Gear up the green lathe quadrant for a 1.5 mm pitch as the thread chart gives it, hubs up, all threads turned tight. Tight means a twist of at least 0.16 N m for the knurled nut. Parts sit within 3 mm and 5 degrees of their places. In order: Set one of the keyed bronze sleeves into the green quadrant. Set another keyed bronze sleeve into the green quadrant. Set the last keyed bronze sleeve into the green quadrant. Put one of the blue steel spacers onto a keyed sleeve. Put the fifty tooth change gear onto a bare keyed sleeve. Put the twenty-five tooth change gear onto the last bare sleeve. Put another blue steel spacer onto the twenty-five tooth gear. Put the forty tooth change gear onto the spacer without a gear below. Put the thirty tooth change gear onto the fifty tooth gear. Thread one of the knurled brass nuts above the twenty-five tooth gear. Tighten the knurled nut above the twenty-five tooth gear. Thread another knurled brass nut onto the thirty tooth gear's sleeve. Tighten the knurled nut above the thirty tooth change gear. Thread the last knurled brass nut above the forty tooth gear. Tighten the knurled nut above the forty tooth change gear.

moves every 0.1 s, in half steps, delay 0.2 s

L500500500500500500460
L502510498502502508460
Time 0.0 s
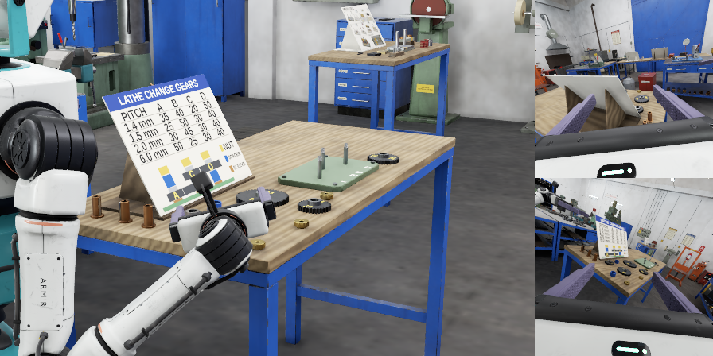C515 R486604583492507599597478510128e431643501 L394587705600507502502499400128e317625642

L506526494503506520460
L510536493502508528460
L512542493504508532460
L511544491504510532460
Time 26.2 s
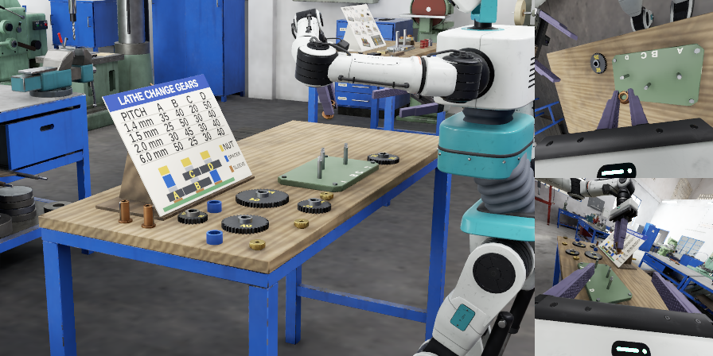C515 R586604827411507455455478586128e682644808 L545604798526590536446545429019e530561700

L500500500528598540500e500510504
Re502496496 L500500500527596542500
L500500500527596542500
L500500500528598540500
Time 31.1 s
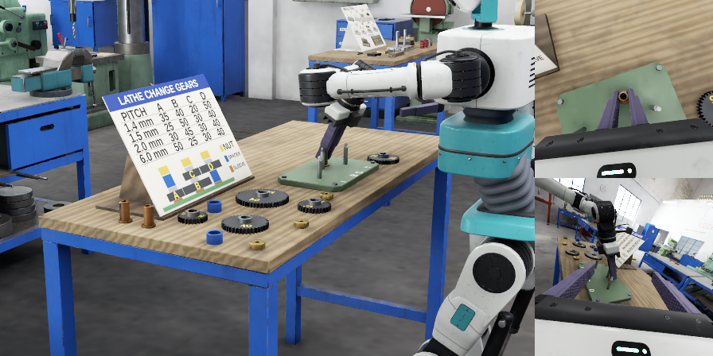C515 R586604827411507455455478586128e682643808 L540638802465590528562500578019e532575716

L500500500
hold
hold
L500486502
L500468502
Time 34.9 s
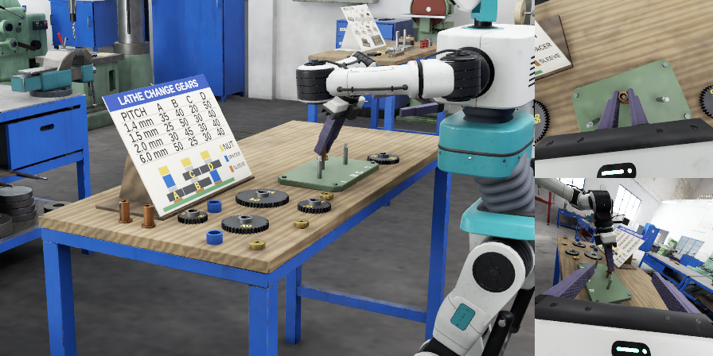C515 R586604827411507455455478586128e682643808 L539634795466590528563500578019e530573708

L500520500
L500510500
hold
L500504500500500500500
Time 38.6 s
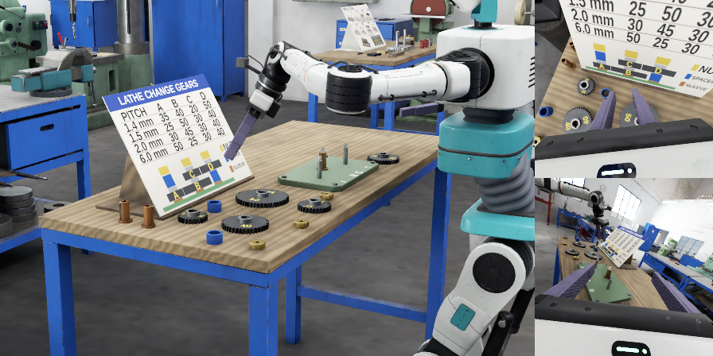C515 R586604827411507455455478586128e682643808 L477618721450587502504500600036e545568652

L427498417498478504500e502494494
L429496417498480504500
L429498419500480504500
L429508419500480504500
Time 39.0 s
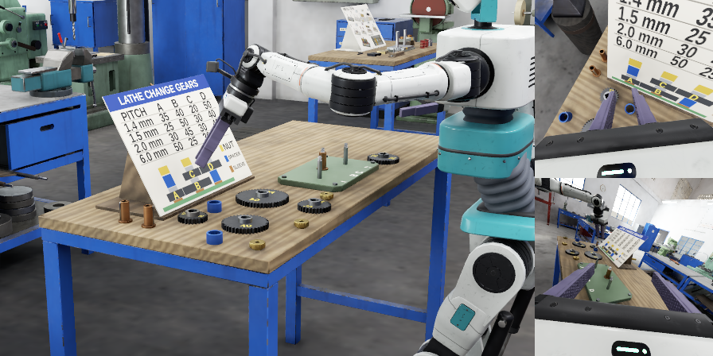C515 R586604827411507455455478586128e682642807 L461618702450586494488500599036e545567651

L431518424500480504500
L443536442500486502500
L456552463498492502500
L471552482
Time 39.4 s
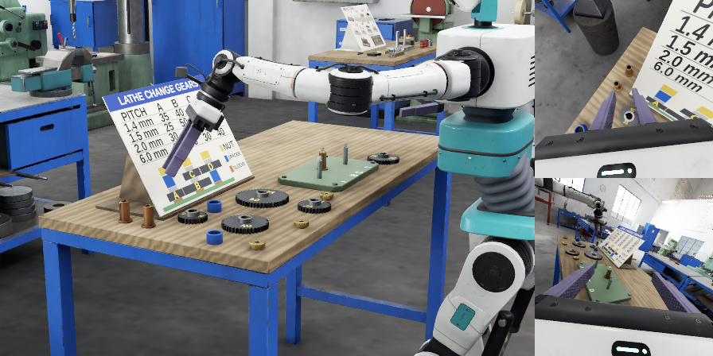C515 R586604827411507455455478586128e682642807 L444622684450586487473499596036e543569655

L486542493500498502500
L496522500
L498506502
hold
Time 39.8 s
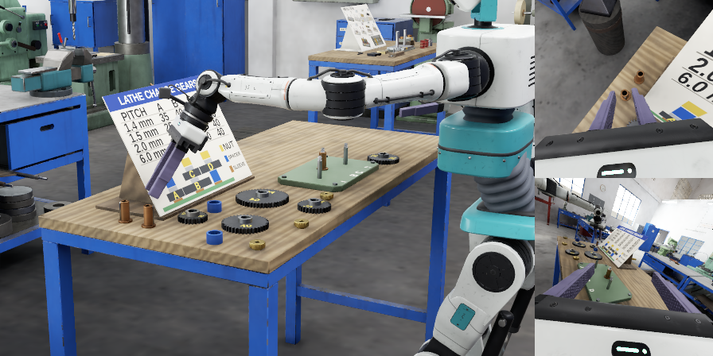C515 R586604827411507455455478586128e682642808 L440631681450585485471500596036e541572657

hold
L492518498
L484536495
L484542495
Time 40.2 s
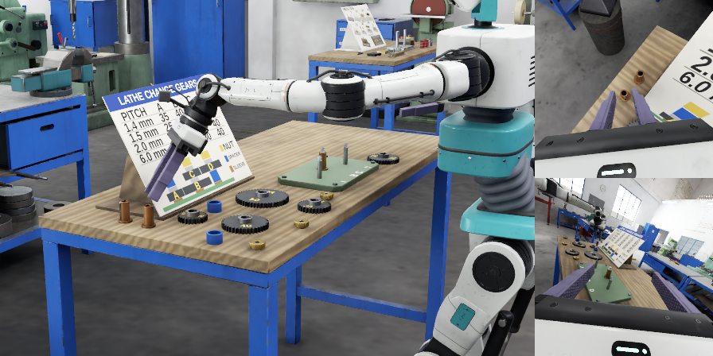C515 R586604827411507455455478586128e682642808 L440631681449585485471499596036e541572658

L488536497
L494532498
L496526500e500504504
L498516498e498498502
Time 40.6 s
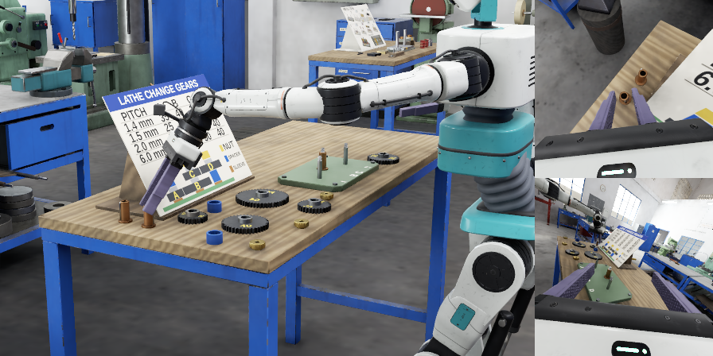C515 R586604827411507455455478586128e682642808 L437640680450585485471500596036e540575661

hold
hold
L500500500500500500464
hold
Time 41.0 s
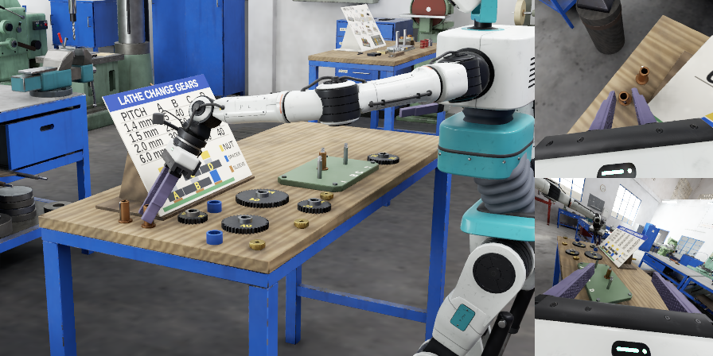C515 R586604827411507455455478586128e682643808 L436643680449585485471500596036e539575661

hold
hold
hold
hold
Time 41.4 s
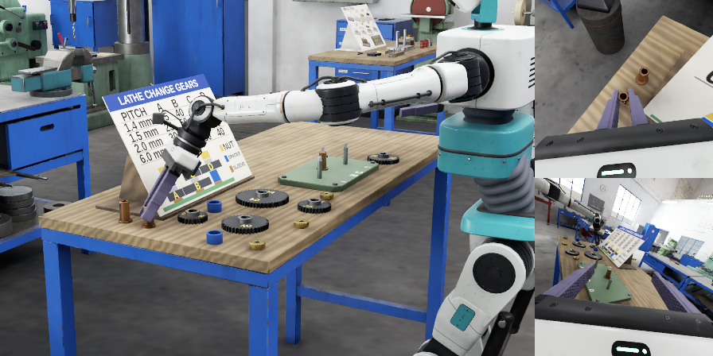C515 R586604827411507455455478586128e682643808 L436643680449585485471500596019e539575661

L500496500
L500482500
L500462500
L500440500
L500428502
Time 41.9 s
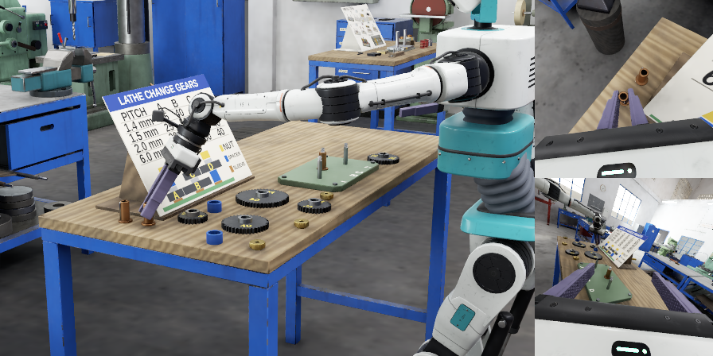C515 R586604827411507455455478586128e682643808 L436639680449585485471500596019e539574661

L500438502
L500456500
L500478498
hold
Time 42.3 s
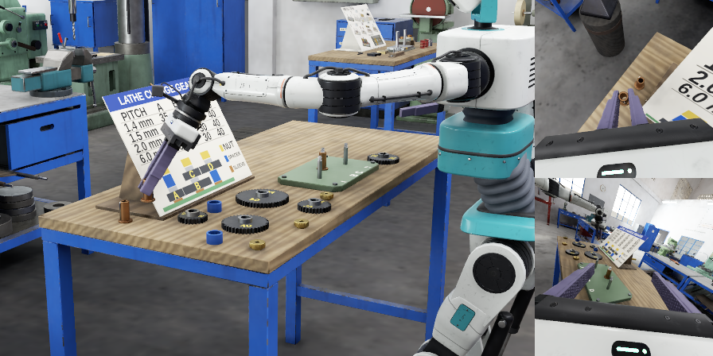C515 R586604827411507455455478586128e682643808 L437626680450585485471500596019e540570660

hold
hold
L513498513500504500500
L530498530500510500500
L549496549500518500500
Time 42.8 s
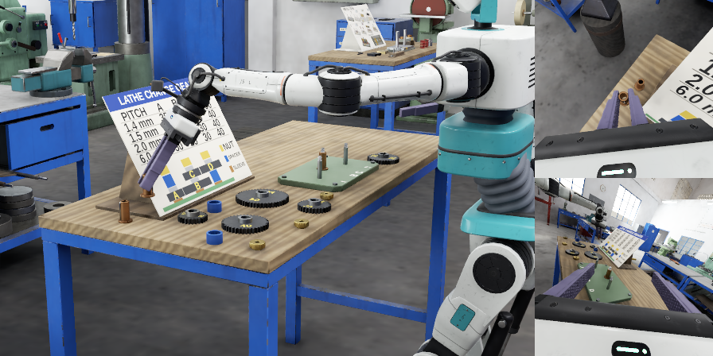C515 R586604827411507455455478586128e682643808 L437625681449585486472500596019e540570659

L562496564500522500500
L570496572500526500500
L574496575500528498500
L576496575500528498500e517494477
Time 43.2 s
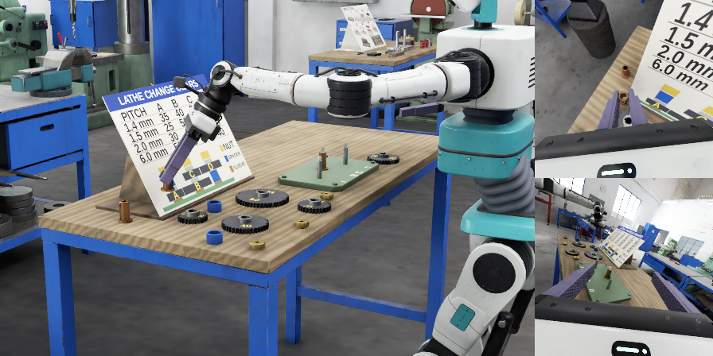C515 R586604827411507455455478586128e682643808 L450624694446584493488500599019e545570652

L575496577502528498500e513490483
L575496577502528498500
L577496577500528498500
L577496577500526498500
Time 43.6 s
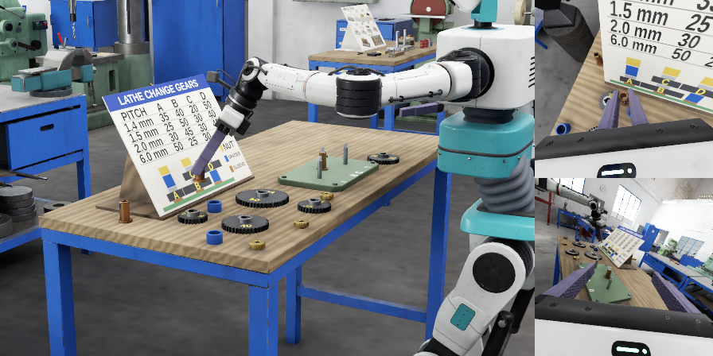C515 R586604827411507455455478586128e682643808 L467623710447584505509500600019e548568648

L575496577500526498500
L575496577500528498500
L577494577500528498500
L578494575500528498500
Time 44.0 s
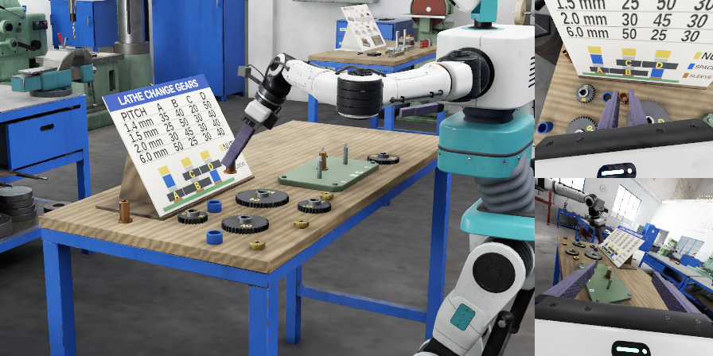C515 R586604827411507455455478586128e682643808 L483622727449585515529500596019e548569648

L576496575500528498500e483494519
L575496577502528500500
L575494577502528500500
L576496575500528500500
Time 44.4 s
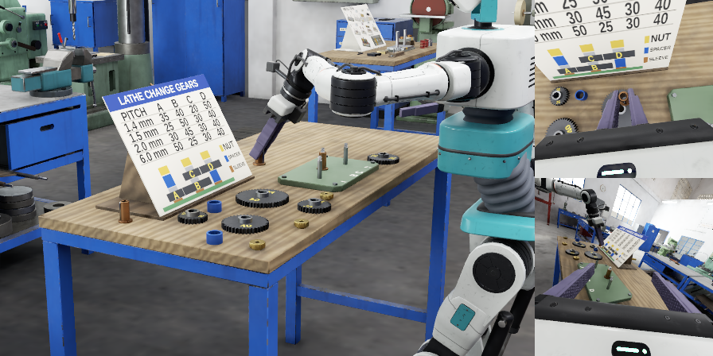C515 R586604827411507455455478586128e682643808 L500621744453585526548500588019e545568652

L575496577500526498500
L575494577500526498500
L575494577500528500500
L575494577500528500500e470492560
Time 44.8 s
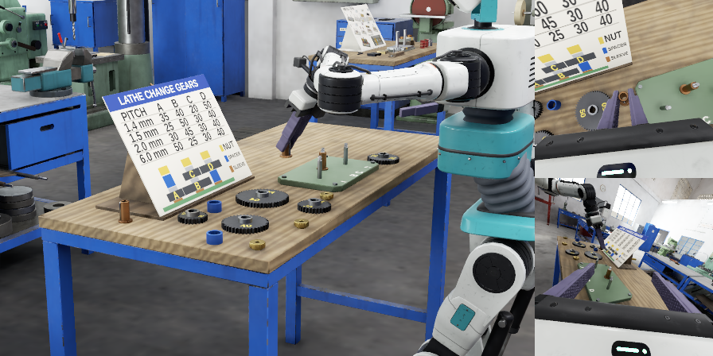C515 R586604827411507455455478586128e682643808 L517620760460585534565500576019e538569663

L575496577500528500500
L577496577502528500500
L578496575502528498500
L576494575500528498500
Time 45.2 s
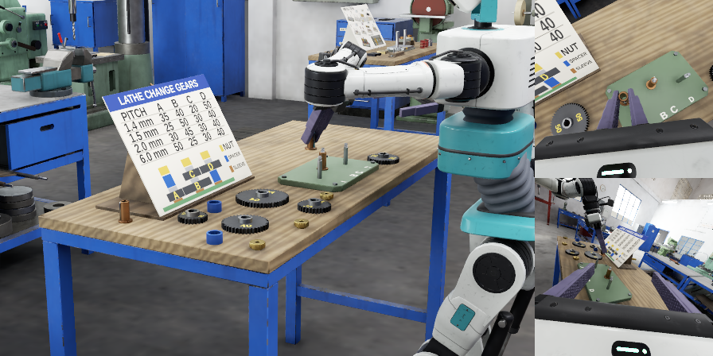C515 R586604827411507455455478586128e682643808 L534619777468585542579500561019e532568678

L576494575500526500500
L574494571502526500500
L566494564502524500500
L551494549500518500500
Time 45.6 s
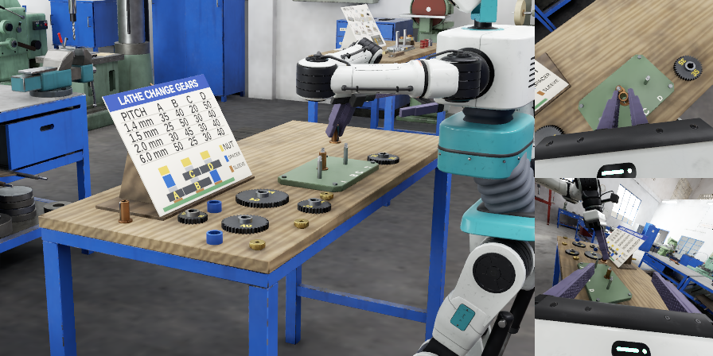C515 R586604827411507455455478586128e682643808 L550618793477585547590500543019e529567696

L534496534500512500500
L517498517502508498500
hold
L500500498500500500500
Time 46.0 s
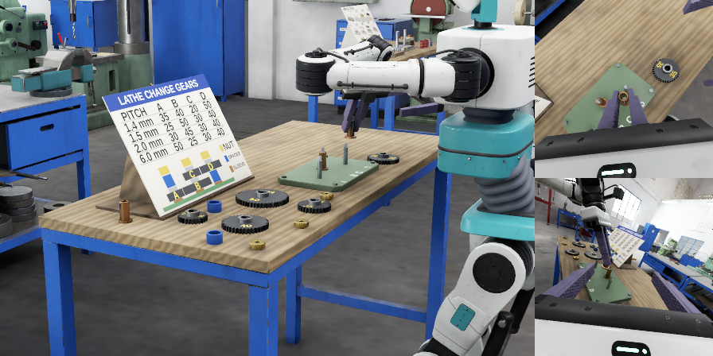C515 R586604827411507455455478586128e682643808 L559618802482585550594500534019e530567705

hold
L500500500
L498500504
L495502516
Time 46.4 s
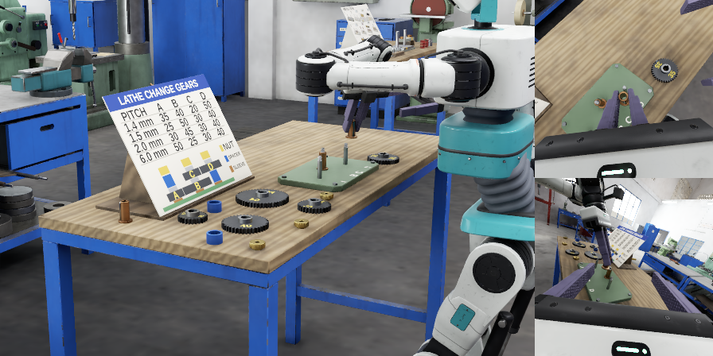C515 R586604827411507455455478586128e682643808 L559618801482585550594500534019e530567705

L492506530
L488510539
L488512537
L493518524
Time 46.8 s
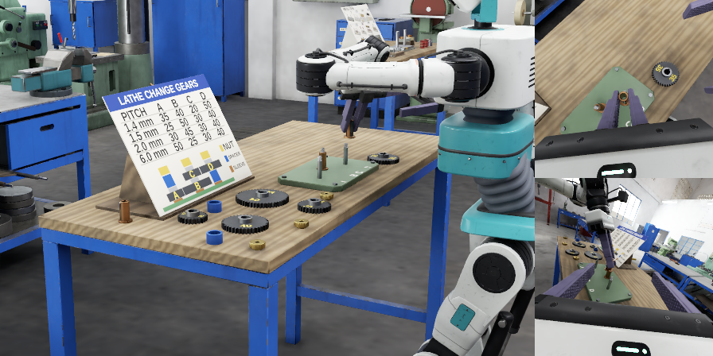C515 R586604827411507455455478586128e682643808 L557619807483585549594500534019e530568709

L498524508
L500526500
L500524498
L500522500
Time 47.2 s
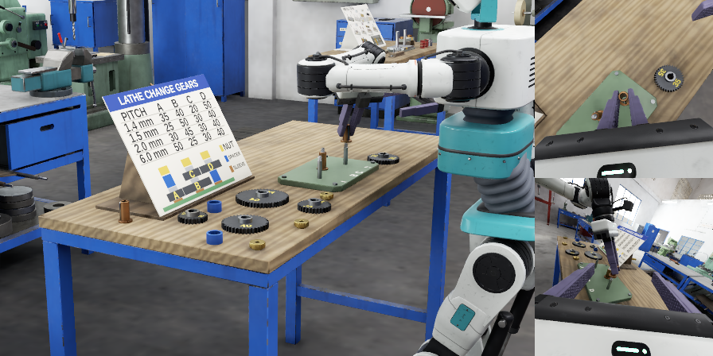C515 R586604827411507455455478586128e682643808 L556624810482585550594500534019e531571711

L500520500
L500512500
hold
hold
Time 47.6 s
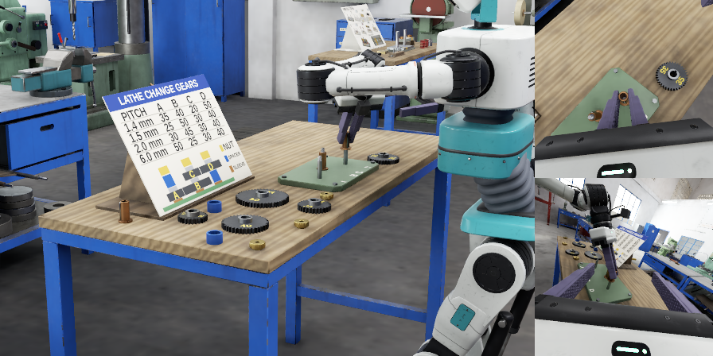C515 R586604827411507455455478586128e682643808 L556628810482585550594500534019e531573711

L500516500
L500532500
L500540500
L500540500
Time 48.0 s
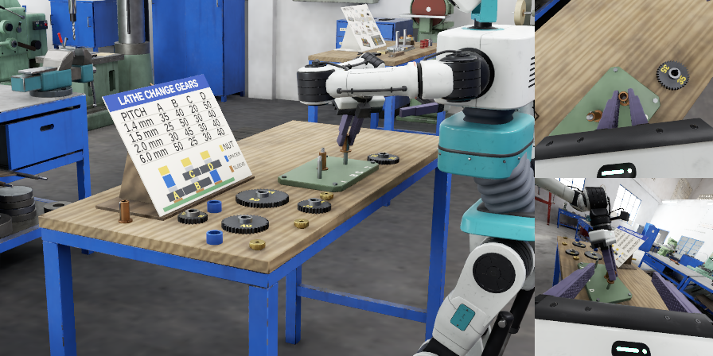C515 R586604827411507455455478586128e682643808 L556632810482585549594500534019e531575711

L500532500
L500520500502500500500
L500510500
L500504500
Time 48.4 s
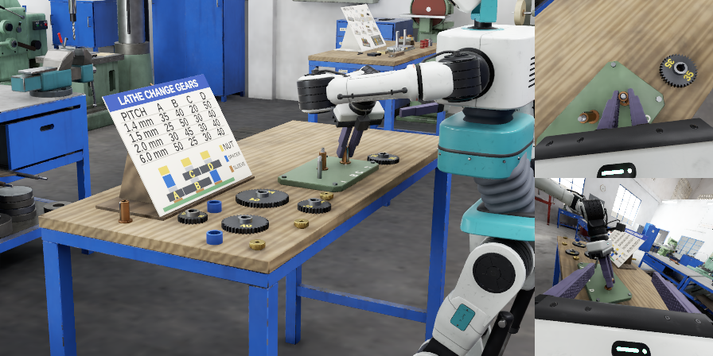C515 R586604827411507455455478586128e682643808 L556639810482585550594500534019e531579711

hold
hold
hold
L500502500500500500517
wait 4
L500498500
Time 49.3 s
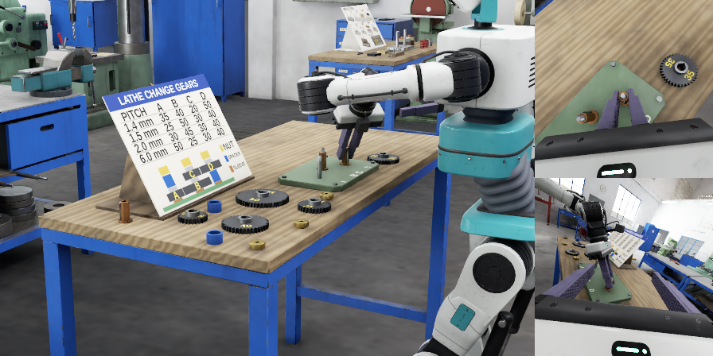C515 R586604827411507455455478586128e682643808 L556639810482585550594500534032e531579711

L500494500
L500480498
L502460494
L505436490
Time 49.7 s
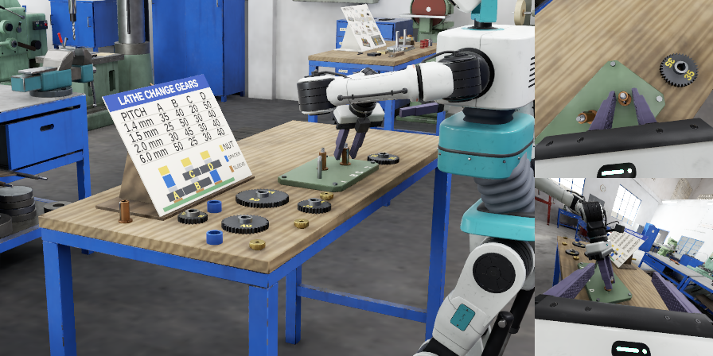C515 R586604827411507455455478586128e682643808 L556638810482585550594500534036e531578710

L505422490
L502434492
L502454494
L500476496
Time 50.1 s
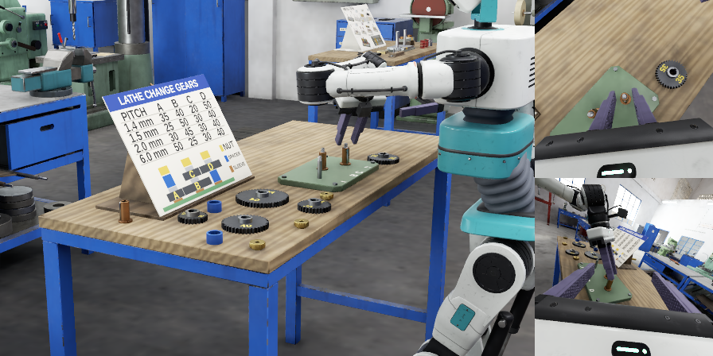C515 R586604827411507455455478586128e682643808 L557624808482584550594500534036e530570709

hold
hold
hold
hold
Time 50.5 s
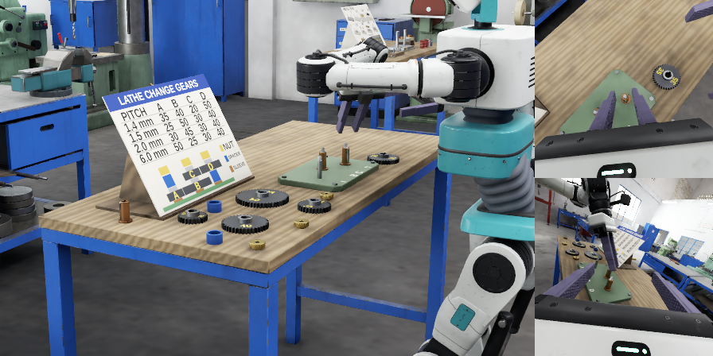C515 R586604827411507455455478586128e682643808 L557620808482585550594500534036e530568709

hold
L498500504502500498500
L495496512508496493500
L487492519517490487500
L478488527525486482500
L466480532534482476500
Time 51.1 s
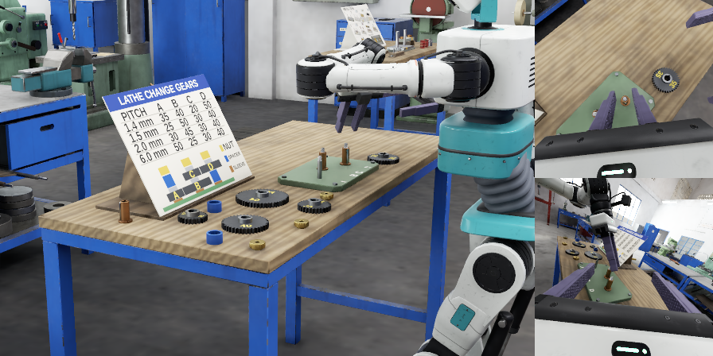C515 R586604827411507455455478586128e682643808 L555619810485582555593492537036e530571707

L450474531542478473500
L428470524548474471500
L409468508550470473500
L394466489552468475500
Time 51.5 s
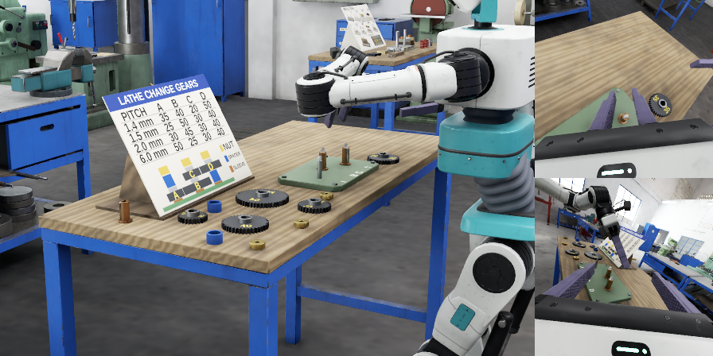C515 R586604827411507455455478586128e682643808 L544614816489565575581462545036e531581694

L384468467553468479500e536560402
L379472440551470485500
L383476419547472493500
L398480404540476498500
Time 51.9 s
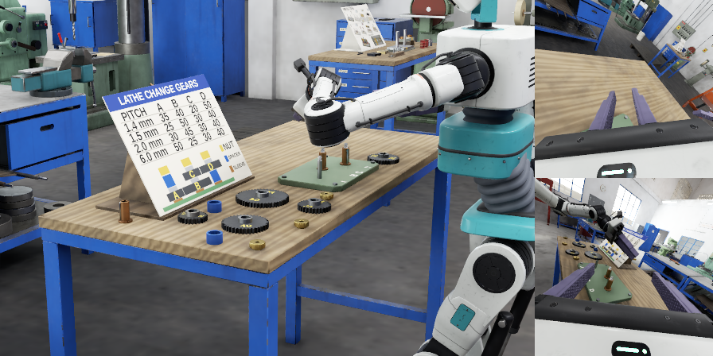C515 R586604827411507455455478586128e682643808 L520607809478535591562433541036e538592673

L418484395534484502500
L441486392528492506500
L462490397519496509500
L484494409513502511500
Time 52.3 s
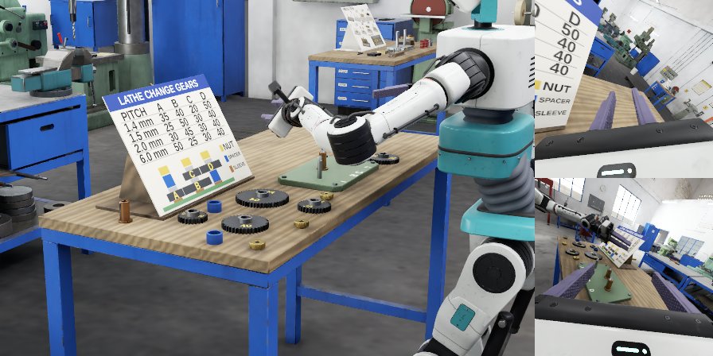C515 R586604827411507455455478586128e682643808 L501603787466511593558424530036e549593653

L499496424509508511500e539474450
L510498436505510508500e535476460
L517502451502510504500e524474471
L516502463500510504500e517478479
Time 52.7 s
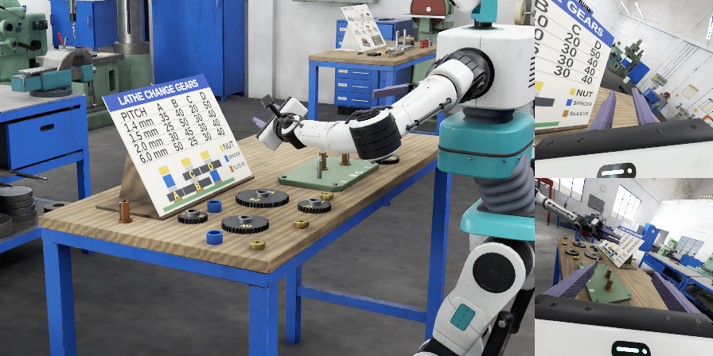C515 R586604827411507455455478586128e682643808 L500602769470502595564427522036e558587641

L513502477500508504500
L509502489500504502500
L502500496
hold
